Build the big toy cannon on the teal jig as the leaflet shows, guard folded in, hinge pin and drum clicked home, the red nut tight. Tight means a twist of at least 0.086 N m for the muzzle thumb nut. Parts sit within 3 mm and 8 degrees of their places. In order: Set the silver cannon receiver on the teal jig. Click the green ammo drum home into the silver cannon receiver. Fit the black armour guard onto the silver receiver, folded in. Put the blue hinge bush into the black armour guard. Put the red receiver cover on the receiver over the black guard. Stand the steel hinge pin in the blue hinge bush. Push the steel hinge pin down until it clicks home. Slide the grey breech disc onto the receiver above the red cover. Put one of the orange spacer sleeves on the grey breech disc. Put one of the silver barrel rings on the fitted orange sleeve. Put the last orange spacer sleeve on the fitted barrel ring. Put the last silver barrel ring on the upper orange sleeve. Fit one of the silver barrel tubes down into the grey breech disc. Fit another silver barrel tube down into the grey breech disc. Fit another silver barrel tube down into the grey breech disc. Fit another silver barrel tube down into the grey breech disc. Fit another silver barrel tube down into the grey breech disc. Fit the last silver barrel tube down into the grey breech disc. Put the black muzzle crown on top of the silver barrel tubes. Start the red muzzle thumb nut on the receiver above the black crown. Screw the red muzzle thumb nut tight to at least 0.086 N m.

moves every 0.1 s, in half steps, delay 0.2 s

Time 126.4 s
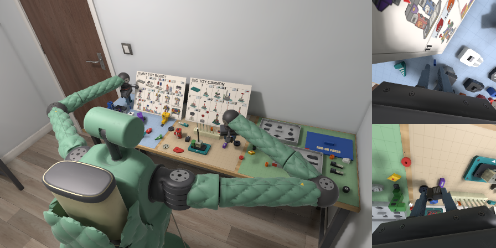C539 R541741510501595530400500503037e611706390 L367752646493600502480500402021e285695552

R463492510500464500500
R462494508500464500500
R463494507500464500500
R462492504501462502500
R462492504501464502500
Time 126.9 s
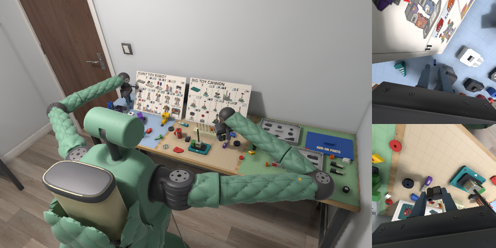C539 R532740514491595529405500470037e611707397 L367752646493600502480500402021e285696552

R461492502500464500500
R460494500500462500500
R460494500500464500500
R459492499500466500500
R458492497500464500500e496504540
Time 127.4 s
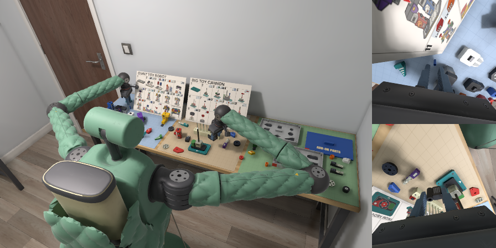C539 R521739515481595524421500439037e611709406 L367752646493600502480500402021e285696552

R458494492501464502500
R458500492501464502500
R460510491500464500500
R470534493500472500500
R478556493500482500500
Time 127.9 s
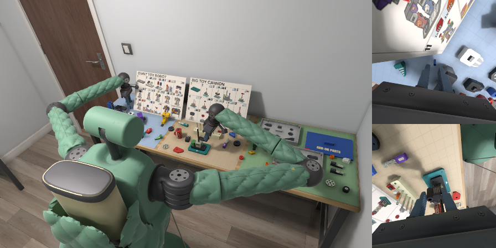C539 R509739515474595517446500416037e610710416 L367752646493600502481500402021e285695552

R491556496
R498544496500498500500
R503522496
hold
hold
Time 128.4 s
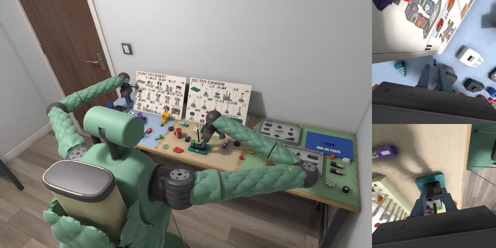C539 R506751514473595513456500410037e608716419 L367752646493600502480500402021e285695552

hold
R500500500
R498502505
R497504508
R498502505503500501500
R499500503
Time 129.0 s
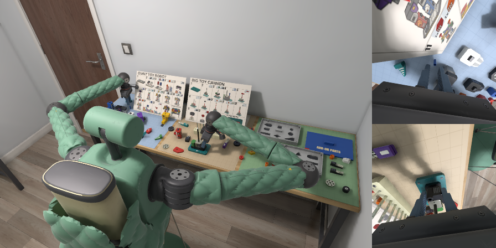C539 R505752515473595513456500410037e608717419 L367752646493600502480500402021e285695552

R500502500
R501504497
R501506497
R501506497
hold
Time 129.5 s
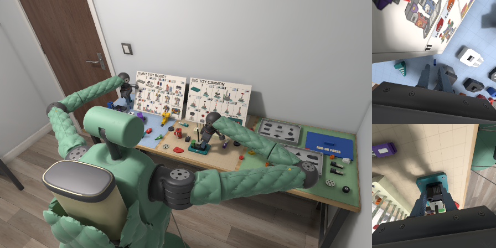C539 R505753516472595514456501410037e608717419 L367752646493600502480500402021e285695552

R501498497
hold
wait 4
R500498500500500500510
hold
hold
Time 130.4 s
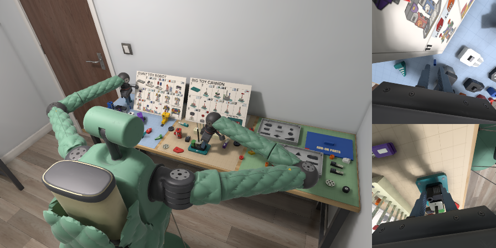C539 R505754516472595514456501410037e608718419 L367752646493600502480500402021e285695552

R501498497
hold
hold
R501488497
R501472497
R504452495
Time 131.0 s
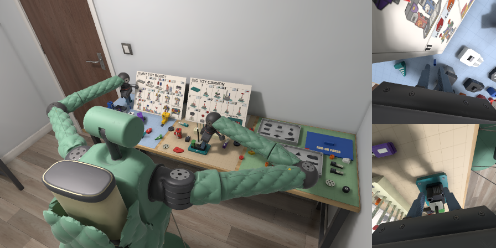C539 R505754516472595514456500410047e608718419 L367752646493600502480500402021e285695552

R512434492499500498500
R530430480497500495497
R557434466496500493500
R575442457495500489493
R581448452494500488500
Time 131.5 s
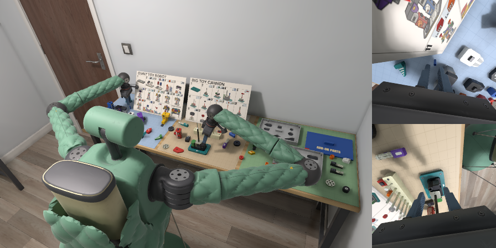C539 R510739513475596513456501410047e609712418 L367752646493600502480500402021e285695552

R582450454494500488497e510464436
R582450454494500488500
R579450453494500488497
R581452452495500487500
R581452452495500487496
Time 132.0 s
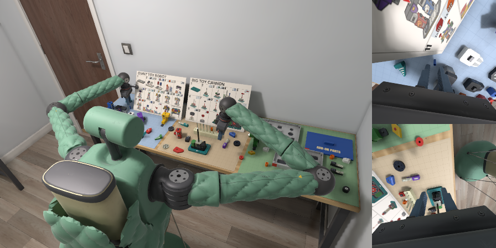C539 R531725500485599507456500410034e611702400 L367752646493600502481500402021e285695552

R581450452494502488500
R577454456494502488500
R569462460495500489500
R555482467495500491500
R536506477496500493500
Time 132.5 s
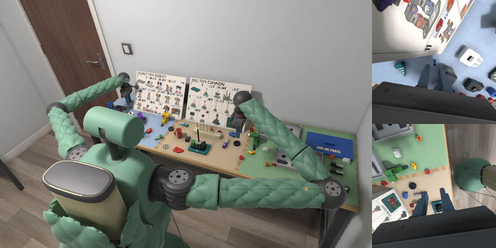C539 R552713487496600502455500410030e611697382 L367752646493600502480501402021e285695552

R517516489
R506508495
R501500497
hold
hold
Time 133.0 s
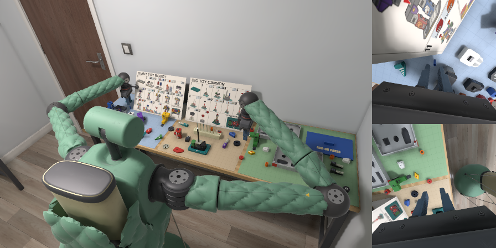C539 R559714483500600500456500410030e610696374 L367752646493600502480500402021e285695552

L500510496
L500524496
L498530496
L499524498
L499514498
hold
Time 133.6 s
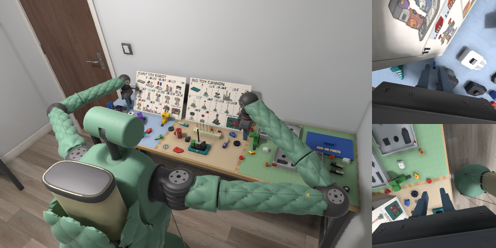C539 R559714483500600500456500410030e610696374 L367756646493600502481500402021e285697552

R499498498 L499498498500498500500
L501496497500498500486
hold
L499498498
hold
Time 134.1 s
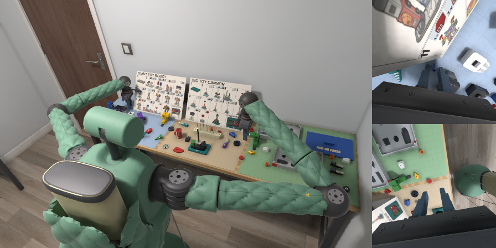C539 R559714483500600500456500410030e610696374 L367758646493600502481500402021e285698552

L499494498
L499478498
L499456498500500500497
L499432498
L503416496e510474506
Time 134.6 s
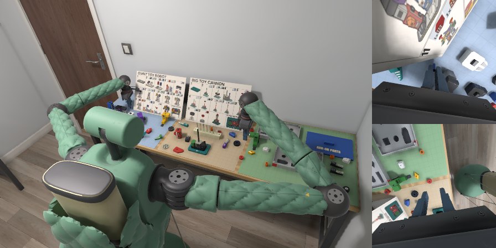C539 R559714483500600500456500410030e610696374 L367755646493600502481500402007e285697552

L513406491e517464511
L529412483501500502500
L559444470500498504500
L585480456501496506500
L593498450501496506500e549496534
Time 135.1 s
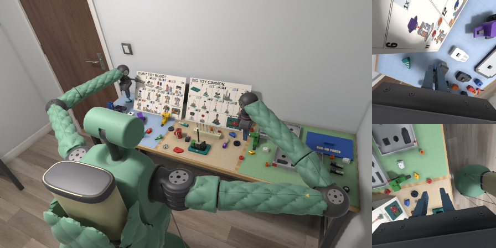C539 R559714483500600500456500410030e610697374 L372734643492600502482501402007e286690552

L594498447501496506500e550492533
L593498446500496504500e553496534
L593498444500496504500e555498533
L592496442501496506500e563496535
L592498442499496507500e565496534
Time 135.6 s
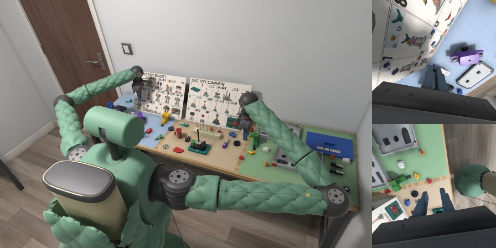C539 R559714483500600500456500410030e610696374 L397734629487599503485501401007e296688559

L591498440500494504500e566496533
L588498439500494504500e567494531
Re499502512 L586498436501496506500
L584498437499496507500
L585498434498496505500e579480527
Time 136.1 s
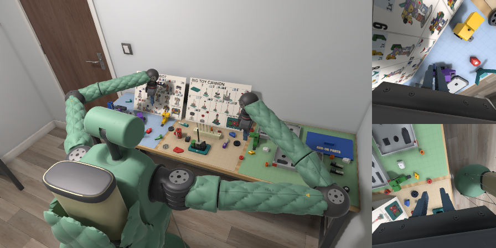C539 R559715483500600500456500410030e610697374 L422734612480598503490501401007e312685566

L583500433500496504500e579466523
L583496430500496504500e582466521
L583496429500496504500e590454517
L579498430501496506500e590460514
L579498426499496507500e595476514
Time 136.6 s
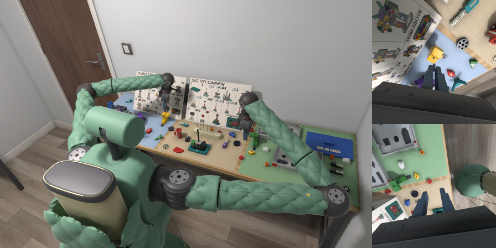C539 R559714483500600500456500410030e610696374 L444734593475597502494500400007e331678571

L575502426498496505500
L575500426500496504500e593478506
L574500424500496504500e598458499
L576498421498494505500e603472499
L572500421498494505500e601494500
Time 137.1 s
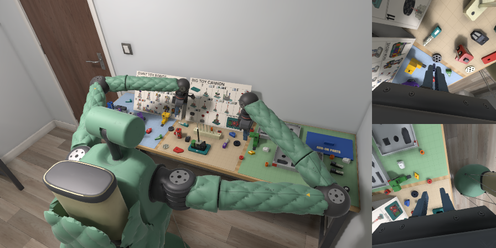C539 R559715483500600500456500410030e610696374 L465734573469595502497501400007e354669573

L570502422500496504500e597500497
L569502420500496504500e600502494
L569500415498496505500e601506491
L569500415498496505500e605506487
L565500417500496504500
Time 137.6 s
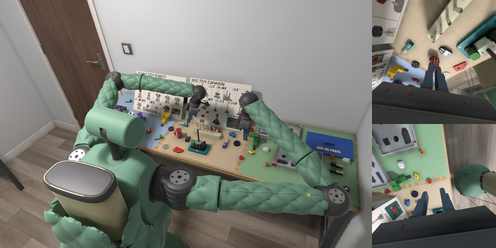C539 R559714483500600500456500410030e610696374 L485735550463593500502500400007e379663571

L564500414500496504500
L562502415498496505500
L553510424498496505500e589514477
L542518438500496504500e572512479
L527526460
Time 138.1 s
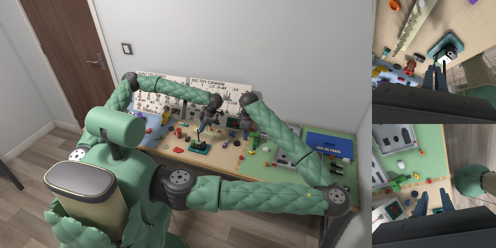C539 R559714483500600500456500410030e610696375 L503736527458591498506500400007e405664566

L512530480
L500520496
hold
hold
L498496496
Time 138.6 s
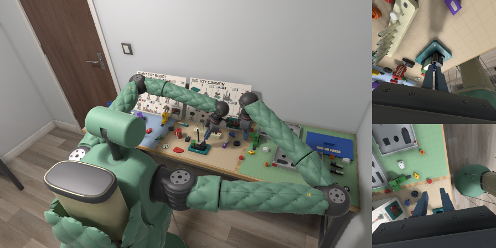C539 R559714483500600500456500410030e610696375 L508743520456590497507500400007e415667562

hold
hold
hold
L496498500
L495500498499500498500
L497502499
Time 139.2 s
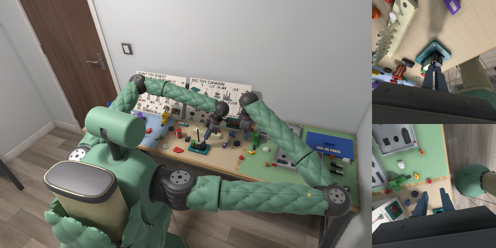C539 R559714483500600500456500410030e610696375 L508743519456590497507500400007e415667562

L500502500
hold
L499500498
L499500498
L499498498500500496500
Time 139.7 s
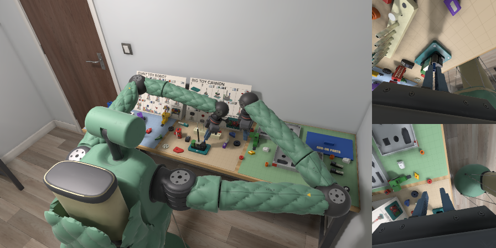C539 R559714483500600500456500410030e610696375 L508744519457590497507500400007e415668563

L497496499501500484500
L495496498503500476500
L491498500502500474500
L493498499502500474500
L495498498502500474500
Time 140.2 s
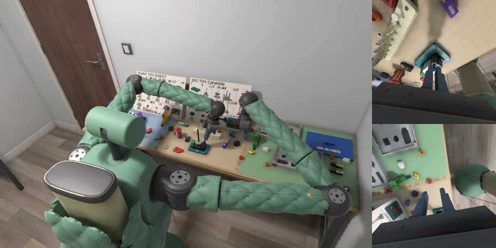C539 R559714483500600500456500410030e610696375 L507744519469595498507500400007e410668565

L495498498502500474500e463510512
L494498496502500474500
L495500498502500481500
L495504498500500491500
L497506499
